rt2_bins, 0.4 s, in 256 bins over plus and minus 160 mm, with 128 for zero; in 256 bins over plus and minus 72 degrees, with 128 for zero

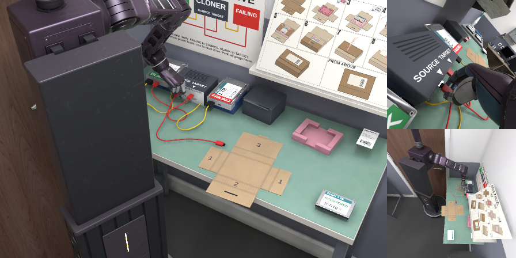R 271 -459 44, 1 -1 -100, -89 -45 0, 11, tips 12 28 104, 20 51 105, 4 51 105, -9 36 47, -18 35 43. Base. Camera -960 296 1138, 62 -42 -66, -57 -82 -1

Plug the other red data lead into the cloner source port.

0 132 121 128 128 128 125 255 128 128 128 128 128 128 128 128 128 128 128 128 128 128 128 128 128 128
